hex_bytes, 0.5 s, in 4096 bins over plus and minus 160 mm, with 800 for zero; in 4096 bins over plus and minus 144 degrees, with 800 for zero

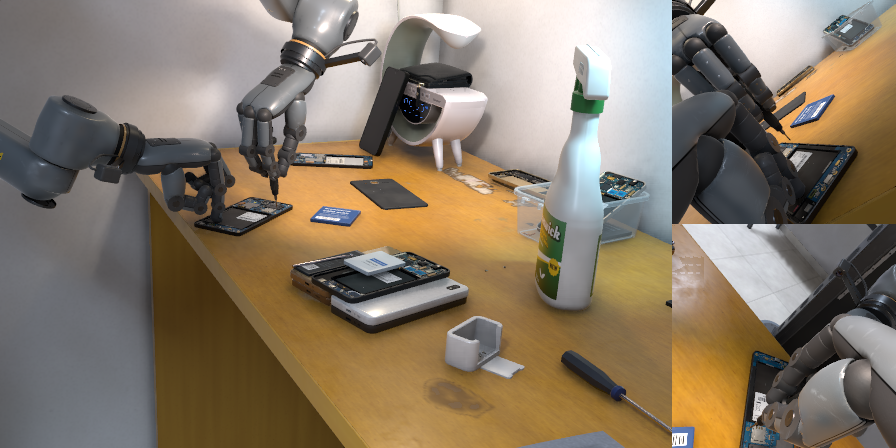R -70 306 1119, 1 100 0, -73 0 -68, 0, tips 20 39 123, 24 54 124, 6 55 124, -14 43 56. L -142 361 1090, 43 88 22, -77 48 -41, 0, tips 23 -44 81, 23 -39 120, 6 -44 75, -13 -40 67. Base. Camera 377, 1 32 95, 100 -4 0

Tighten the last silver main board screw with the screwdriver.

800800800800800800FFF800800800800800800800800800800800800800800800800800800FFF800800800800800800800800800800800800800800800
